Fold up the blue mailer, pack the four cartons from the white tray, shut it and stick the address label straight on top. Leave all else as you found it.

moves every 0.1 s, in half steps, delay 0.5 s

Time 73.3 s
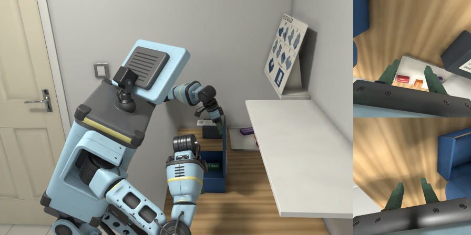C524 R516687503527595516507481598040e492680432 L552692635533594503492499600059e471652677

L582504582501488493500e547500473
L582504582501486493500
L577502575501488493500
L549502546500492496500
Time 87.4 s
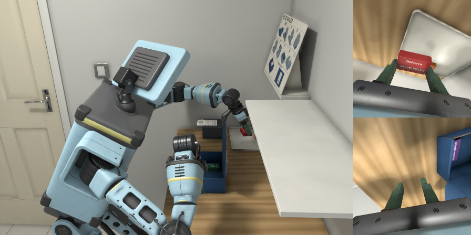C524 R516687503527595516507481598040e492680432 L578695630543590504493499600064e486647670

L424494461
L439498446499506503500
L457500427
L470500413500504500500
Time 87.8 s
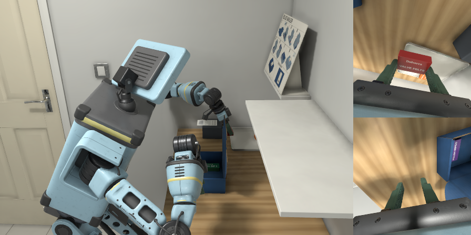C524 R516687503527595516507481598040e492680432 L555693629543590501499500600064e470645679

L481500401500504500500
L488502394e587500455
L492502392499504503500e595498438
L492502392e594498430
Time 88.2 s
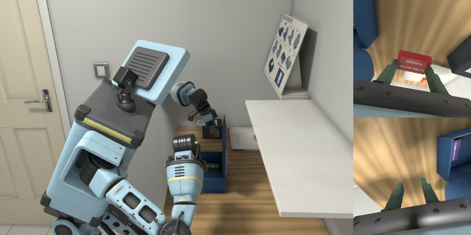C524 R516687503527595516507481598040e492680432 L540692620542591499503500600064e468645679

L491502390500502500500
L491500390500504500500
L491500390
L493500398
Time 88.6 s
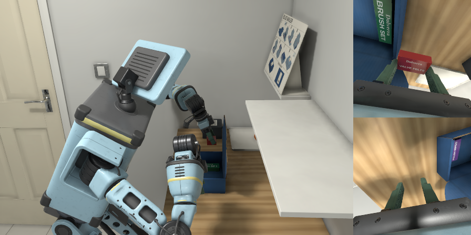C524 R516687503527595516507481598040e492680432 L536692598542591498506500600064e486646670

L496500436500502500500e538496442
hold
hold
hold
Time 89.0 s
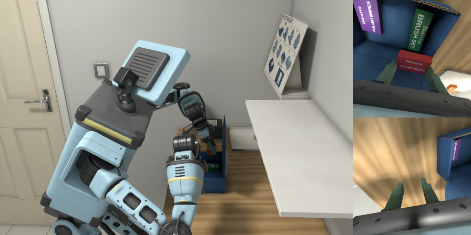C524 R516687503527595516507481598040e492680433 L534692575542591497508500600064e505646651

hold
hold
L515534495500498500500
L529568492
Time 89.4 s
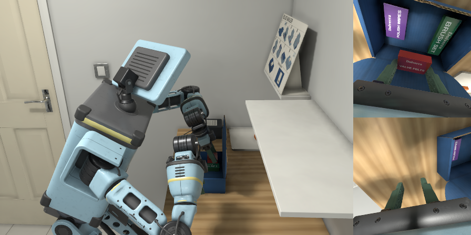C524 R516687503527595516507481598040e492680432 L534692564542591497509500600064e510646643

L525584493
L514580498e498542495
L504572500e497532497
L500558500499500498508
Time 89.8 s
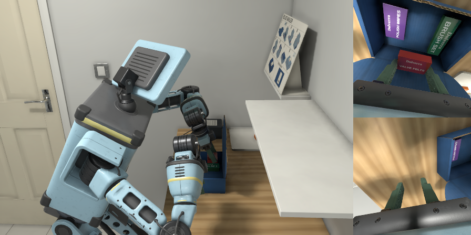C524 R516687503527595516507481598040e492680432 L534692564542591496509500600064e510647643

L500532500
L500510500
hold
L498492501
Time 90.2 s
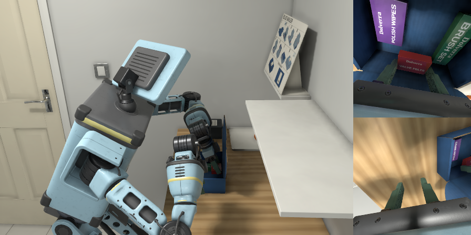C524 R516687503527595516507481598040e492680432 L538710563541591497508500600064e510656642

L496452500
L492410501
L482396508e501440508
L475408522500500500497
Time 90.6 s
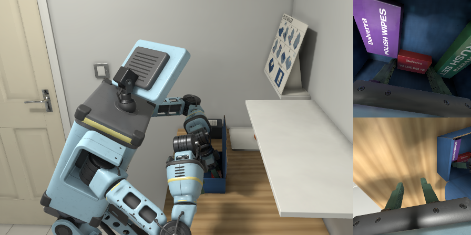C524 R516687503527595516507481598040e492680432 L538716562542591497508500600072e510658642

L482440554500498500500
L494472586
L504490608
L509496614500498500497e411494596
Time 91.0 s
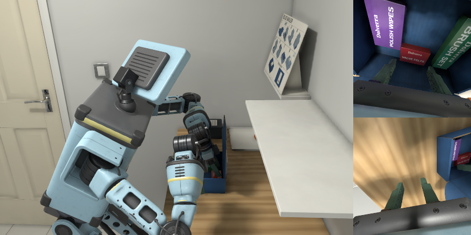C524 R516687503527595516507481598040e492680432 L537703563542591496508500600072e510650643

L509500614e403494588
L509500614500498500500e401496574
L508500617e397498565
L510498613500496500497e401498554
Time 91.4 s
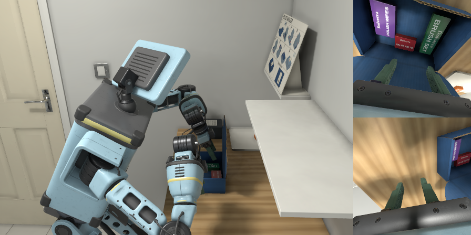C524 R516687503527595516507481598040e492680432 L534692576542590497507500600069e499646658

L521498607500496500496e418498538
L532500597
L549502586502496499500
L565502574
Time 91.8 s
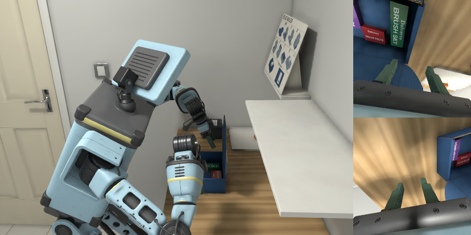C524 R516687503527595516507481598040e492680432 L536692601542591497506500600066e477645675

L581502560500494500500
L594502550500494500500
L604504544500494500500
L608504542499494498500e565498469
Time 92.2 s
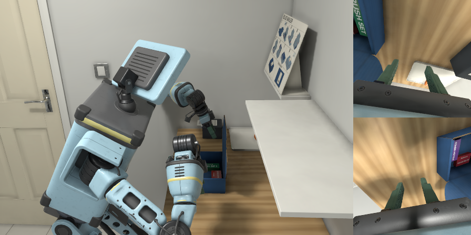C524 R516687503527595516507481598040e492680432 L541692623542591498504500600062e464645681

L609504539499494498500
L609502539
L607504540502494499500
L605504539502494499500
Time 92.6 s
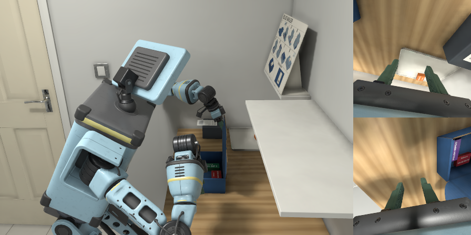C524 R516687503527595516507481598040e492680432 L559692636542591500500500600062e472646677

L592504531499496498500
L579504526499496498500
L569504522502496499500
L545502513
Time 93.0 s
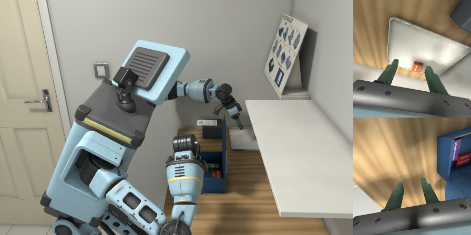C524 R516687503527595516507481598040e492680432 L582693646542591501497501600062e488647668

hold
hold
hold
hold
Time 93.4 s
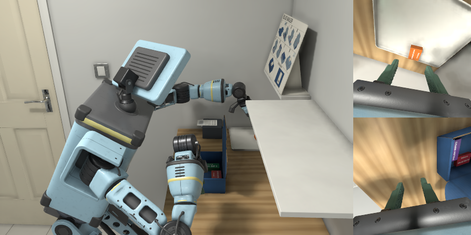C524 R516687503527595516507481598040e492680432 L601694653542591502493501600062e502647655

hold
L507534501
L514568502e512524477
L513580501e517528475
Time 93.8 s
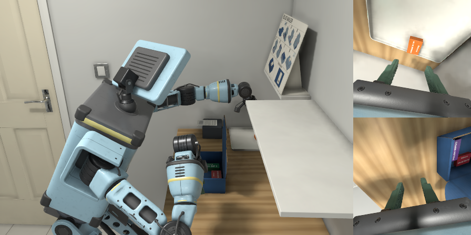C524 R516687503527595516507481598040e492680432 L605694654542591503493500600062e504647652

L511570500
L504562500
L503552501
L500532500
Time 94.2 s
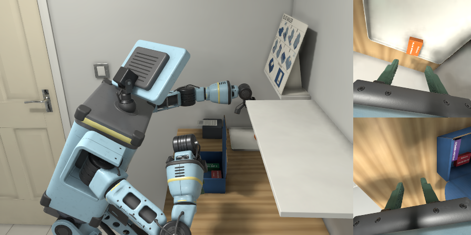C524 R516687503527595516507481598040e492680432 L606701655542591503493500600062e506650650

hold
hold
L500498500500500500497
L500500500
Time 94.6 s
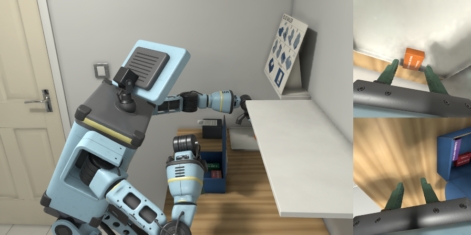C524 R516687503527595516507481598040e492680432 L608715655542591503493500600062e508656645

L500500500500500500497
hold
L500500500500500500497
L500500500
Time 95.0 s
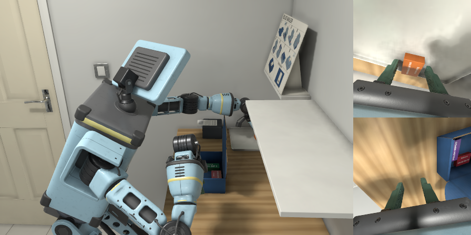C524 R516687503527595516507481598040e492680432 L608716655542591503493500600059e508657645

L500500500500500500497
hold
L500500500500500500497
hold
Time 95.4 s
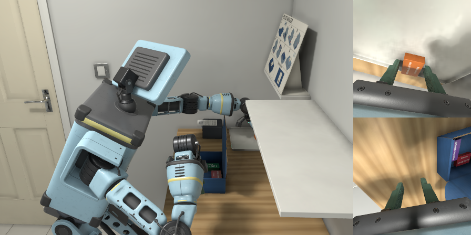C524 R516687503527595516507481598040e492680432 L608716655542591503493500600053e508657645

L500500500500500500497
hold
L500500500500500500497
hold
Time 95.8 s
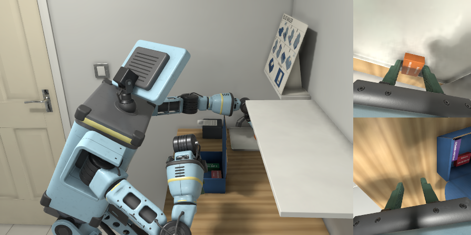C524 R516687503527595516507481598040e492680432 L608716655542591503493500600047e508657645

L500500500500500500497
hold
L500492500
L500454500
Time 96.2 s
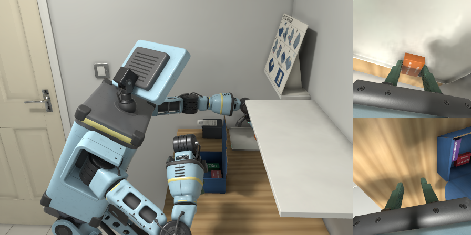C524 R516687503527595516507481598040e492680432 L608716655542591503493500600041e508657645

L495414498
L478408490
L458428484500502500500e455466561
L438458479e444476571
L424480472e437486569
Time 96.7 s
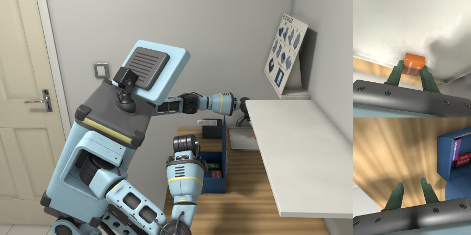C524 R516687503527595516507481598040e492680432 L608713655542591503493500600039e508655646

L413492466
L402490462498502501500
L395494461
L395494459501502502500
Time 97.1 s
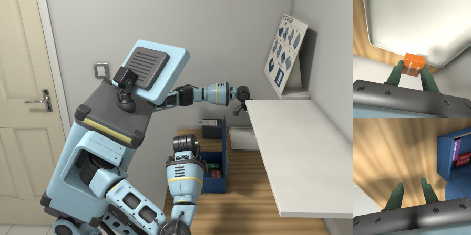C524 R516687503527595516507481598040e492680432 L600697652543590503494500600039e499648658

L394494457501504502500
L395494459
L396494458
L397494455499502503500
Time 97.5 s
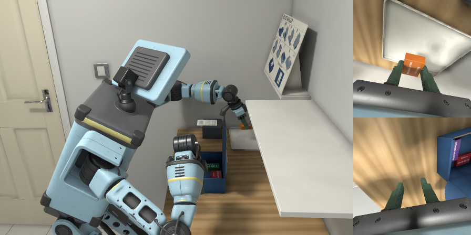C524 R516687503527595516507481598040e492680432 L579695644543590502494500600039e483647671

L407496447
L418496438499504503500
L430498426e504490500
L443500414500504500500e528494490
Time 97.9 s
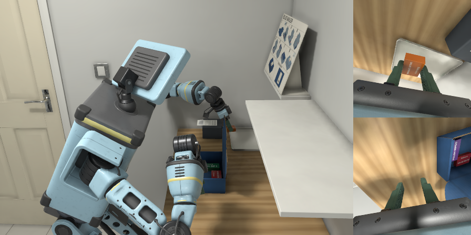C524 R516687503527595516507481598040e492680432 L557693635543590502496499600039e470646679

L456500404500506500500
L463502396499506503500
L470502391499506503500
L471504388501506502500
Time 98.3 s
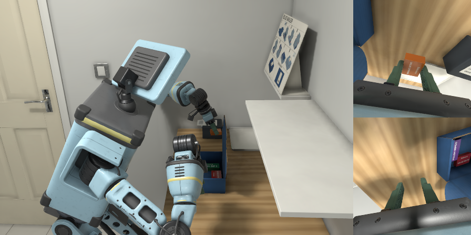C524 R516687503527595516507481598040e492680432 L539692622542591501498500600039e465645680

L471502388500506500500e600498425
L471500390500506500500e597494414
L471500390500506500500e592496407
L471502390498506501500e584502393
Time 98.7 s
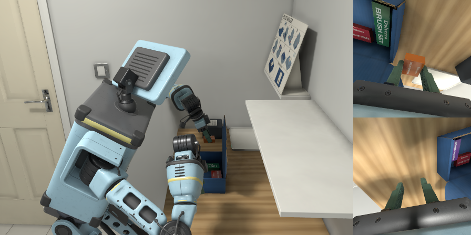C524 R516687503527595516507481598040e492680432 L530692600542591499502500600039e480646674

L477500414498504501500e561502414
L489500459
L499500492
L501500502
